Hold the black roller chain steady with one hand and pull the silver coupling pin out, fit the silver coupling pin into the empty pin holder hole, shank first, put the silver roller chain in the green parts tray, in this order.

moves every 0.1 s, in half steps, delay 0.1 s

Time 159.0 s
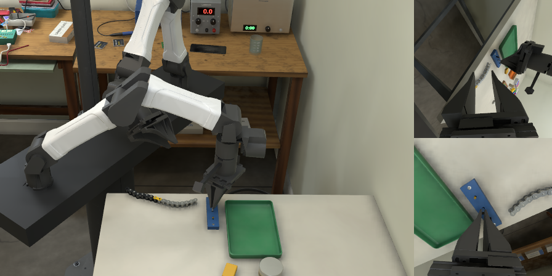C537 R517743495497600499419498558005 L488727539554565447565428478030

R499506501
R500508500
R501510501
R500512503
R501516501
R500518500
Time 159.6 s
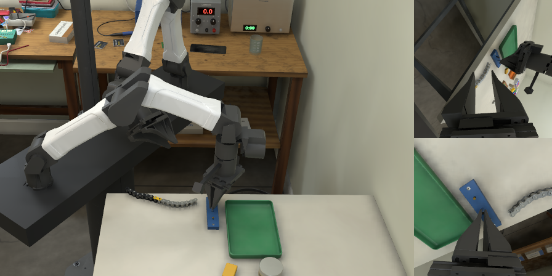C537 R517743495497600499419498558005 L488727539554565447565428478030

hold
hold
R503512503
R503506503
R503506503
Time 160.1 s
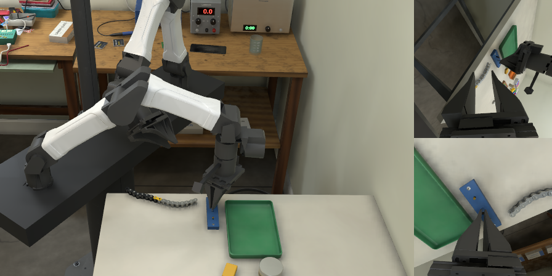C537 R517743495497600498419498558005 L488727539554565447565428478030

hold
R503510503
R501512504
R500514503
R500516503
R500518503
hold
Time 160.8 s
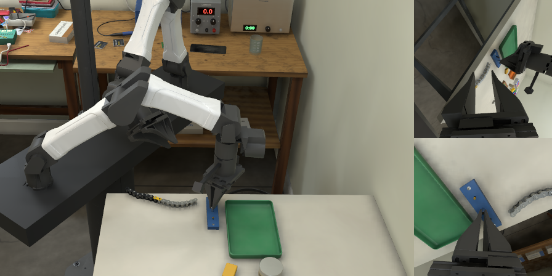C537 R517744495497600498418499558005 L488727539554565447565428478030

hold
R501508504
R501500504
R501498504
R500498503
R500500503
hold
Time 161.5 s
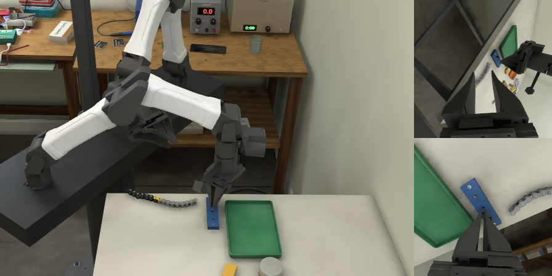C537 R517742495497600498418499558005 L488727539554565447565428478030

hold
hold
R499504504
R497506503
hold
hold
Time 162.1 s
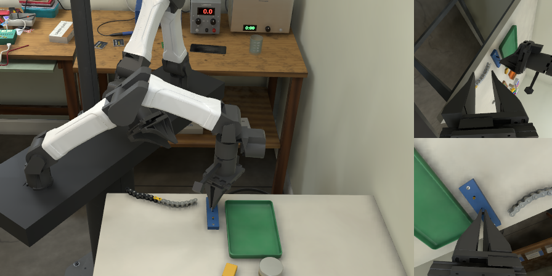C537 R517743496497600499418498558005 L488727539554565447565428478030

hold
R500500503
R501500504
R503502503
R501504501
R500508503
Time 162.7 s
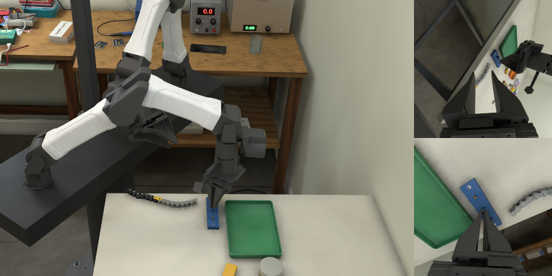C537 R517743496497600499418498558005 L488727539554565447565428478030

R499510504
R500512503
R501512501
R500508503
hold
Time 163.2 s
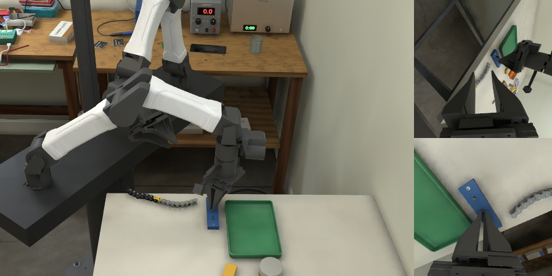C537 R517745496497600499418498558005 L488727539554565447565428478030

R500506503
hold
R500504503500500500510
hold
R500498500
R500480500
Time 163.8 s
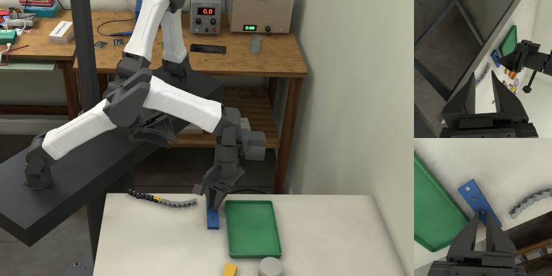C537 R517745496497600498418498558015 L488727539554565447565428478030

R497460503503502500500
R479444507500518503500
R456442513499534507509
R437458516497552511500
R427480521496562516500
